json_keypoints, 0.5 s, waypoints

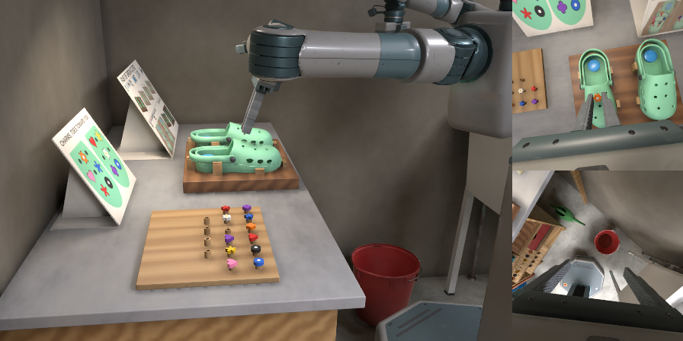R 507 -124 248, 0 0 -100, 0 -100 0, 128. L 477 508 154, 18 28 -94, 85 -53 1, 20. Base. Camera -581 1276 501, 75 -57 -34, -60 -80 0
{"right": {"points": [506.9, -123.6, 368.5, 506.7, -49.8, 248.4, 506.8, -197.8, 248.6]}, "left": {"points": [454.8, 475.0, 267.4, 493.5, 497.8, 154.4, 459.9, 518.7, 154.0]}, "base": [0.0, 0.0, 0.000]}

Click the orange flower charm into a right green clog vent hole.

{"right": {"points": [507.3, -123.9, 368.3, 507.0, -50.0, 248.2, 507.0, -198.0, 248.3]}, "left": {"points": [457.6, 478.6, 243.0, 487.7, 506.7, 129.8, 470.6, 517.2, 129.7]}}
